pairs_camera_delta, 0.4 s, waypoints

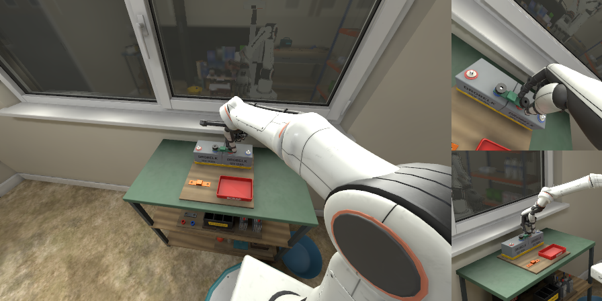R 25 -20 752, -1 73 68, 12 -67 73, 0, tips 1 51 178, 39 82 178, 8 63 114, -14 58 101, -30 56 91. Camera 644, 0 -73 -69

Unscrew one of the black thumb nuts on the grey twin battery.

position x=+1 y=+1 z=+1 rotation rx=+0.2 ry=+0.8 rz=+0.0 grip=+17 thumb thumb_x=+16 thumb_y=-11 thumb_z=+0 index index_x=-14 index_y=+13 index_z=+0 middle middle_x=+0 middle_y=-1 middle_z=-1 ring ring_x=+0 ring_y=+0 ring_z=-1 little little_x=+0 little_y=+0 little_z=+0
